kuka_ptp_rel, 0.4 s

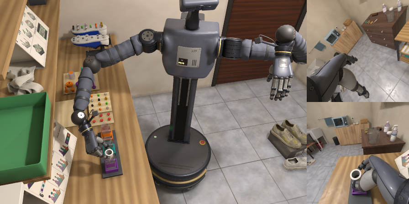R joints 61 61 -78 68 141 -40 -21, 611 -331 130, -6 70 -72, 99 11 3, 16, tips 15 24 124, 15 67 125, 6 45 63, -10 43 56, -22 42 51. L joints 114 79 -69 118 91 -98 39, 420 355 471, 0 0 -100, -100 0 0, 96, tips 15 12 123, 21 -106 124, 4 -106 125, -13 -107 122, -28 -104 102. Torso joints 740. Base. Camera 1352 -10 1184, -73 -10 -68, -15 99 1

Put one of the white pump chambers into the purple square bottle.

R: PTP_REL {A1 -0.52, A2 -0.24, A3 0.23, A4 -0.28, A5 0.17, A6 0.12, A7 -0.48}
R: GRIP(1.0)
